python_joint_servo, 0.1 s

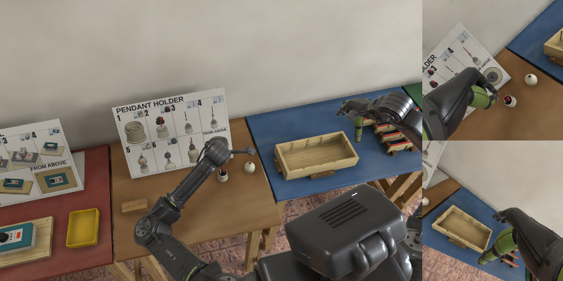R joints 72 59 -38 114 -113 100 -139, 473 -298 289, 0 0 -100, 100 0 0, 96, tips 15 -12 123, 21 106 124, 4 106 125, -13 107 122, -28 104 102. L joints 62 33 -56 104 43 -84 46, 549 107 137, 2 -3 -100, -98 18 -2, 0, tips 15 -38 124, 17 -53 126, 7 -44 69, -10 -41 61, -22 -40 56. Torso joints 391. Base. Camera -99 252 1137, 59 -10 -80, -22 -97 -4
right.servo_j([1.252, 1.036, -0.665, 1.992, -1.964, 1.754, -2.434])
right.gripper.move(0.096)
right.move_thumb(0.015, -0.012, 0.123)
right.move_index(0.021, 0.106, 0.124)
right.move_middle(0.004, 0.106, 0.125)
right.move_ring(-0.013, 0.107, 0.122)
right.move_little(-0.028, 0.104, 0.102)
left.servo_j([1.085, 0.572, -0.983, 1.807, 0.743, -1.463, 0.810])
left.gripper.move(0.000)
left.move_thumb(0.015, -0.038, 0.124)
left.move_index(0.017, -0.053, 0.126)
left.move_middle(0.007, -0.044, 0.069)
left.move_ring(-0.010, -0.041, 0.061)
left.move_little(-0.022, -0.040, 0.056)
torso.move(0.391)
base.move(0.000, 0.000, 0.000)

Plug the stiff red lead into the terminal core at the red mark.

left.servo_j([1.086, 0.569, -0.984, 1.800, 0.742, -1.461, 0.808])
left.move_thumb(0.015, -0.042, 0.123)
left.move_index(0.017, -0.049, 0.124)
left.move_middle(0.007, -0.044, 0.070)
